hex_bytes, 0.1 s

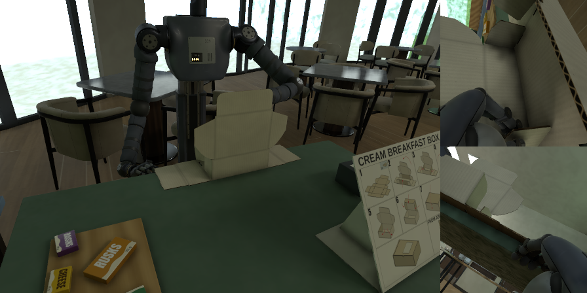R -229 612 905, 68 37 -63, 27 -93 -25, 80, tips 15 -1 124, 21 94 125, 4 95 125, -12 94 122, -28 96 107. L 161 479 941, 45 79 -41, 66 2 75, 0, tips 15 -39 123, 24 -50 125, 8 -51 125, -10 -43 56, -22 -42 51. Base. Camera 1311, 1 44 90, 100 -3 0

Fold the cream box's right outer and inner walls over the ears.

7EE80781880080080028F800800800800800800800800800800800800800800800800800800800800800FFF800800800800800800800800800800800800800800800800800800
